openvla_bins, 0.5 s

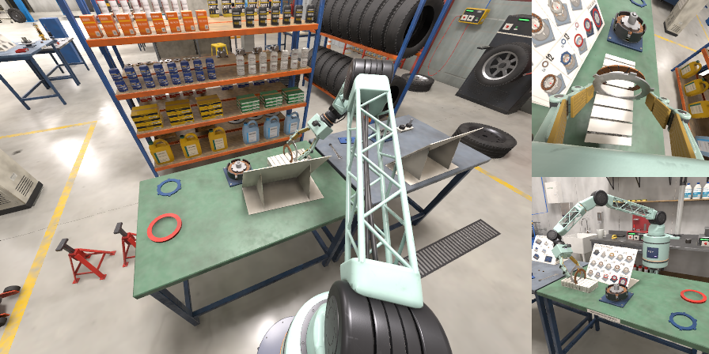R 180 -168 1238, -65 60 46, -37 -78 50, 127. Base. Camera 1712, 0 -71 -71

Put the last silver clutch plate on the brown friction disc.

112 93 85 147 161 95 175 128 128 128
